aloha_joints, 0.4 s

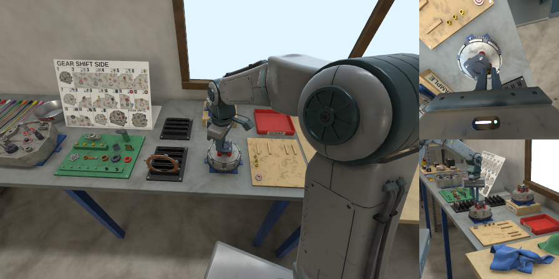R joints -29 20 12 104 -4 57 140, 427 299 116, 0 0 -100, -99 12 1, 9. Torso joints 424. Base. Head 21 46. Camera -2 178 617, 65 24 -72, 35 -94 0
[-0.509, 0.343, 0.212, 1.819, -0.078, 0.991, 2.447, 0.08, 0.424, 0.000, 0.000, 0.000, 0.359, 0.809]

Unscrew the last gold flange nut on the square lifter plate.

[-0.416, 0.354, 0.327, 1.816, -0.129, 0.994, 2.054, 0.00, 0.424, 0.000, 0.000, 0.000, 0.356, 0.809]
